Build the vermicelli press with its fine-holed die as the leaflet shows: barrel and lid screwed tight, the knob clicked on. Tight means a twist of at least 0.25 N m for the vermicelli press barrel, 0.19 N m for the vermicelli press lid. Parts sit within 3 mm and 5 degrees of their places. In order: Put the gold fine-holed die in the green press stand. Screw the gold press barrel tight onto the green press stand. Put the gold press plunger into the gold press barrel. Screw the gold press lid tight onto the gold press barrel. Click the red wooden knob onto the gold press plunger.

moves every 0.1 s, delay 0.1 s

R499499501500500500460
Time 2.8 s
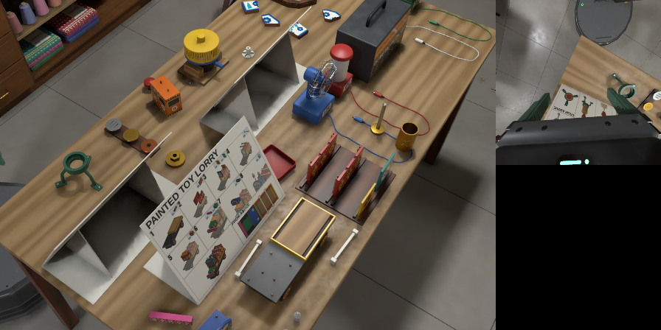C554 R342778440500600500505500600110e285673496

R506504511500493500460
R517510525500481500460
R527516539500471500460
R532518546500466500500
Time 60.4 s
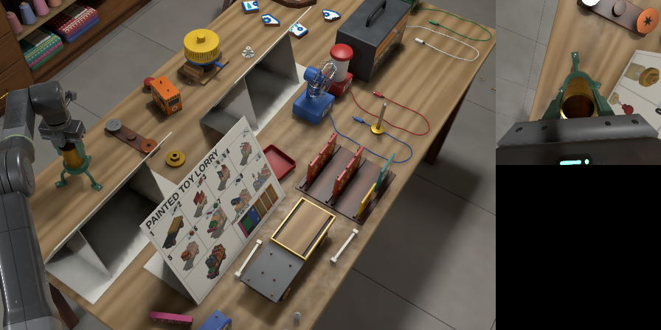C554 R371816491500600500597500475053e377723405

R501499499500559500500
R501499499500560500500
R501499499500560500500
R501499498500560500500
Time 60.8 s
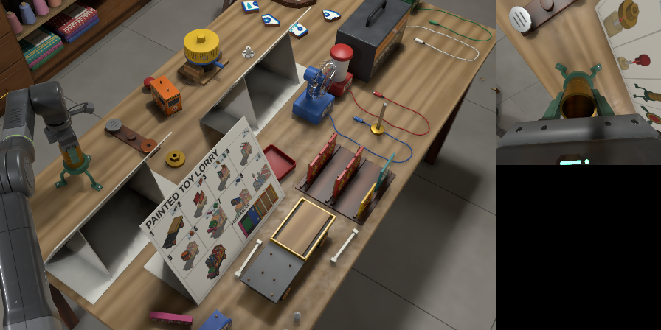C554 R371816491500600500552500415053e377723405

R501499498500560500500
R501499498500560500500
R501498498500560500500
R501498498500560500500
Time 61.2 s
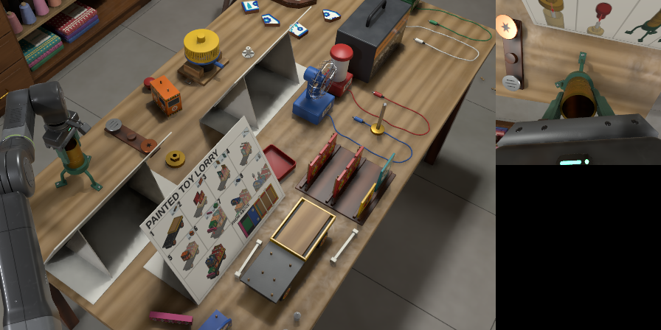C554 R371816491500600500457500410053e377723405

R501498498500560500500
R501498498500560500500
R501498498500559500500
R501498498500559500500
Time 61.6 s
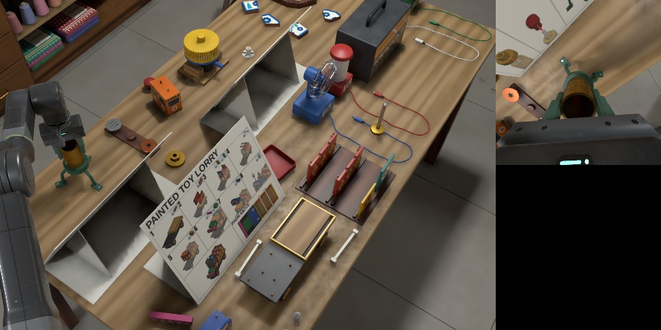C554 R371816491500600500403500476053e377723405

R501498498500560500500
R501498498500560500500
R500498498500560500500
R500498498500560500500
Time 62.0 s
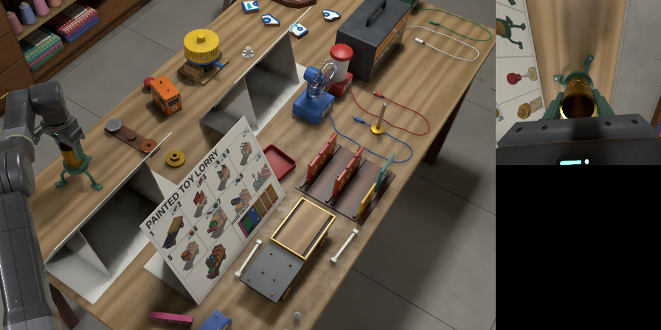C554 R371816491500600500420500559053e377723405

R500498498500560500500
R500498498500560500500
R500498498500560500500
R500498498500560500500
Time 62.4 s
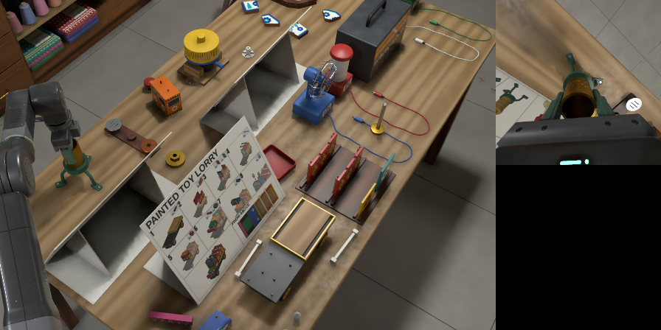C554 R371816491500600500495500600053e377723405

R500498498500560500500
R500498498500560500500
R500498498500556500500
R500498498500535500500
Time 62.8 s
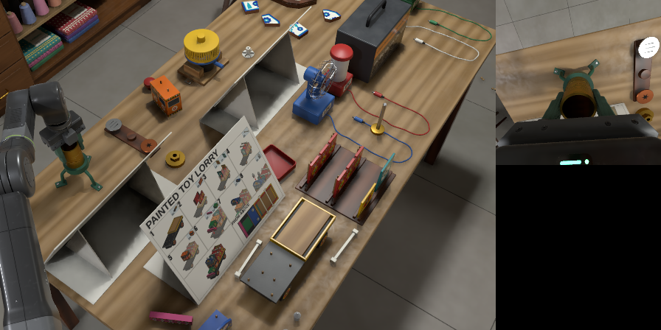C554 R371816491500600500566500575053e377723405

R500498498500513500500
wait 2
R500498498500499500514
R500498498500499500509
hold
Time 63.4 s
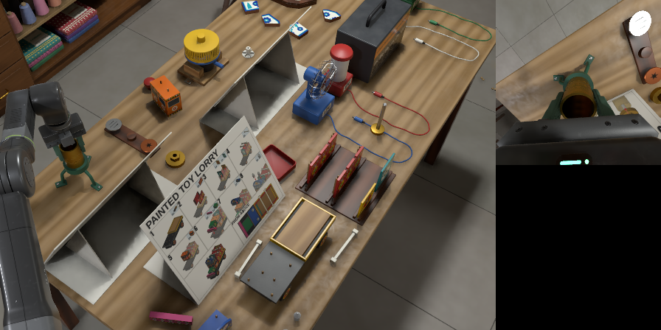C554 R371816491500600500586500550053e377723405

hold
hold
R501499499
R501499500500496500500
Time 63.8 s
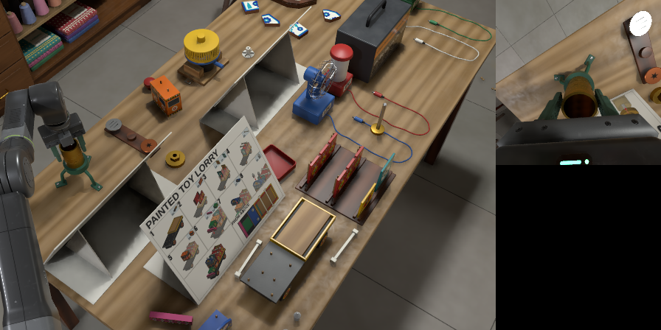C554 R371816491500600500586500551062e377723405

R501499499500478500500
R501499499500458500500
R501499499500447500500
R501499499500445500500
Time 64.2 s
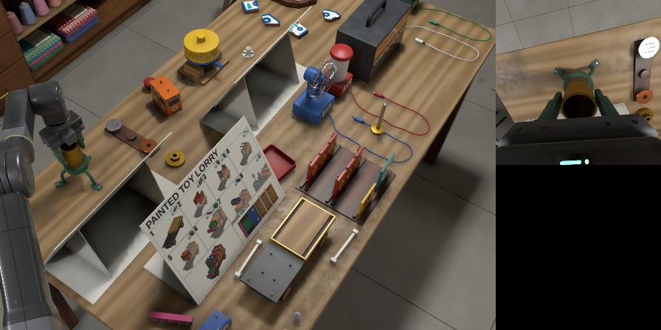C554 R371816491500600500558500581062e377723405

R501499498500445500500
R500499499500446500500
R500499499500446500500
R501499499500445500500
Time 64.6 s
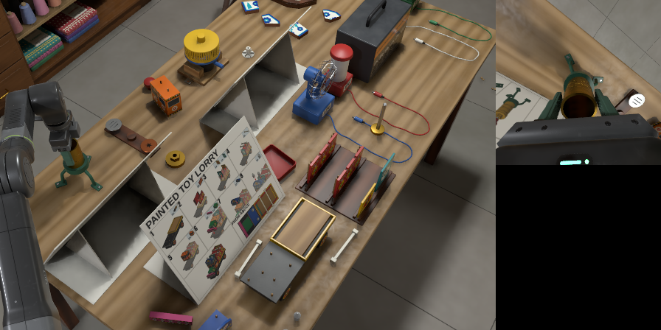C554 R371816491501600500482500598062e377723405

R501499499500445500500
R501498499500446500500
R500499499500446500500
R501499499500445500500
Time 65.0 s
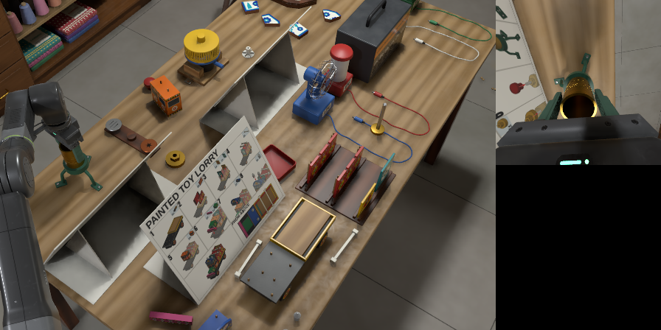C554 R371816491501600500422500563062e377723405

R501499498500445500500
R501499498500449500485
R500498499500468500500
R500499499500488500500
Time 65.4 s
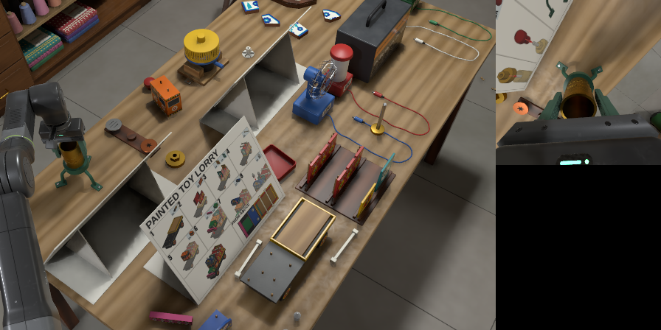C554 R371816491500600501401500483062e377722405

hold
hold
hold
R501499499500523500500
R501499499500546500500
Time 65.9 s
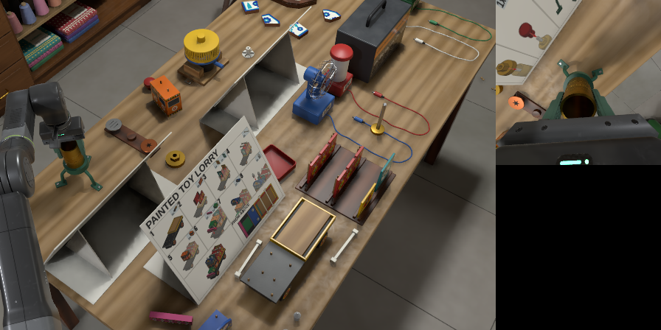C554 R371816491500600501402500479053e377722405

R501499499500555500500
R501499499500556500500
R501499499500556500500
R501499499500556500500
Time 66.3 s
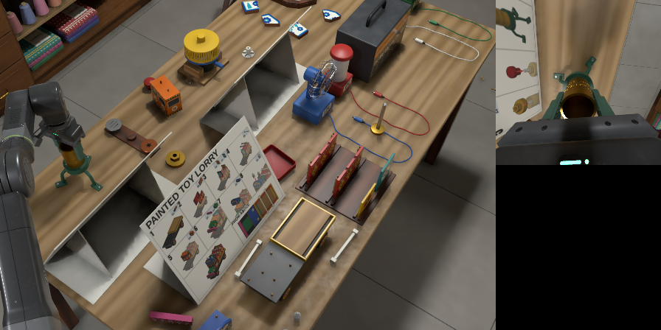C554 R371816491500600500413500550053e377723405

R501499498500556500500
R501499498500556500500
R501499498500555500500
R501499498500554500500
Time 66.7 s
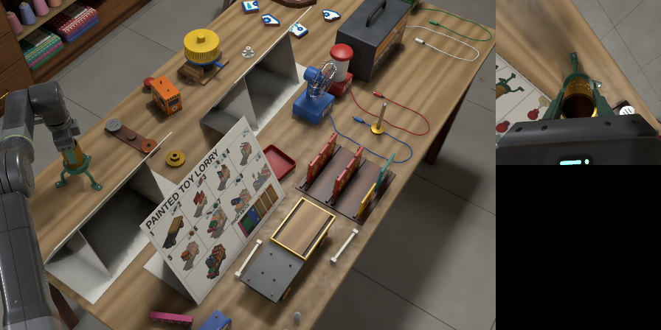C554 R371816491501600500468500595053e377723405

R501499498500550500500
R501499498500544500500
R501499498500538501500
R501499497500530500500
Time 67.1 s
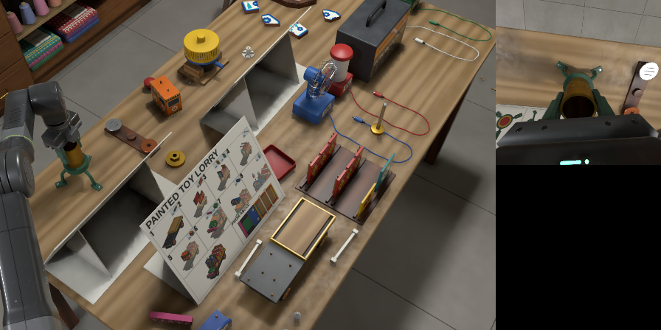C554 R371816491501600500546500589054e377723405

R502499497500518500500
hold
hold
hold
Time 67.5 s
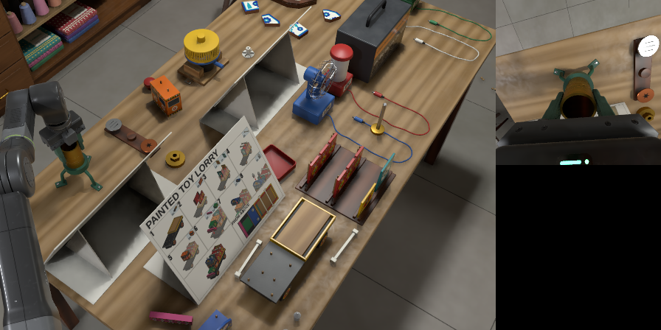C554 R371816491500600500568500573054e377723405

R501499498500501500515
R501499498500501500510
hold
hold
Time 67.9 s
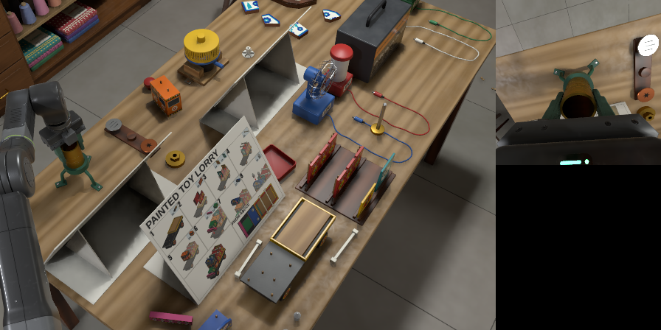C554 R371816491500600500569500573056e377723405

hold
R500499499
hold
hold
hold
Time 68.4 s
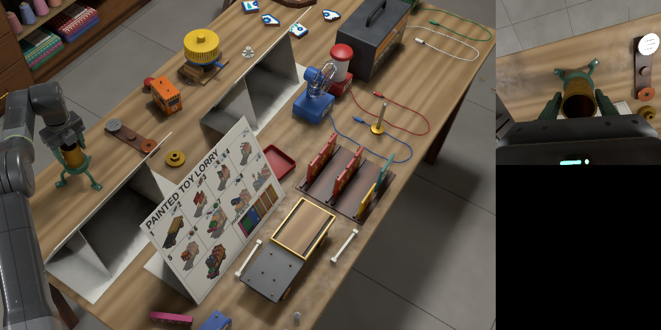C554 R371816491500600500569500572064e377723405

R501480499
R501461498
R506449495500498500500
R514451489500495500500
R527458481500493500500
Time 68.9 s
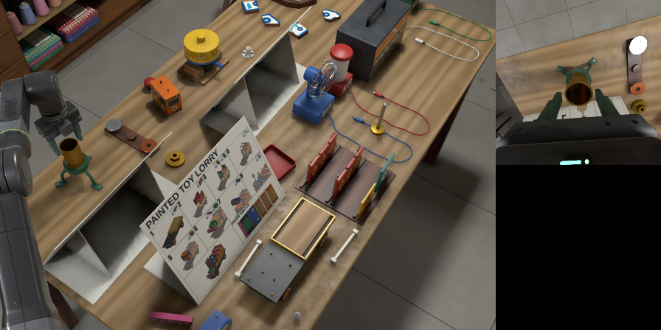C554 R372806491500600500569500572064e378717402

R538467473500492500500
R544473468499492500500
R545476467499492500500
R545477467500492500500
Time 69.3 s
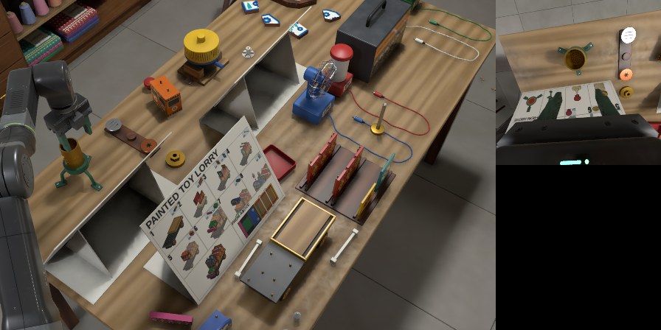C554 R386788480500600500560500580064e386702392

R545478467500492500500
R546478467500492500500
R546478468499493500500
R545478468499493500500
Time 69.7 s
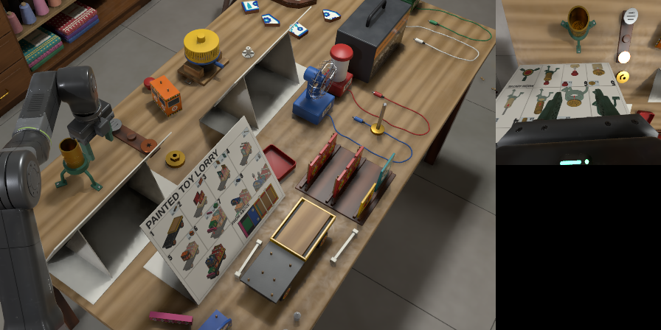C554 R405779467500600500550500587064e396690379

R542479469500493500500
R534483475500494499500
R524488482500495499500
R513494491
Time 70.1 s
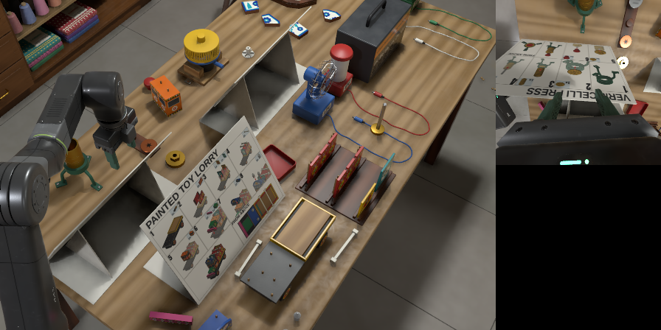C554 R423771454500600500541500591064e403683368

hold
R500499499
hold
hold
